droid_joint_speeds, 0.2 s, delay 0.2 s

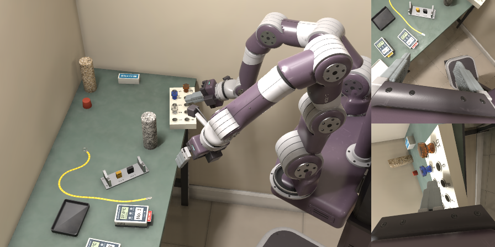R joints -9 48 39 84 -15 -54 -87, 593 -63 57, 82 33 -47, -43 -17 -88, 0. L joints 46 -12 6 139 37 38 80, 298 318 298, 43 -9 -90, -42 -90 -11, 94. Torso joints 721. Base. Camera -234 1102 1410, 41 -56 -72, -81 -58 0

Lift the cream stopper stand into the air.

[0.33, 0.35, 0.30, -0.23, -0.29, -1.01, -0.16, 1.00, 0.00, 0.00, 0.00, 0.00, 0.00, 0.00, 0.00, 0.00, 0.000, 0.000, 0.000, 0.00]
